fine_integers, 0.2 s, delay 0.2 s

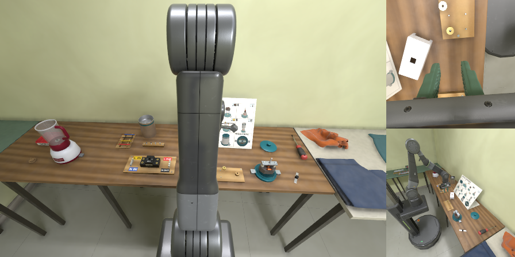R 439 -59 170, 1 1 -100, -100 1 -1, 30. Base. Camera -84 2 738, 76 3 -64, 4 -100 0
43871,-5916,17004,-22058,22183,12,2992,0,0,0

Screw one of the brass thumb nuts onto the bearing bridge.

43949,-6817,15829,-22548,21695,14,2693,0,0,0
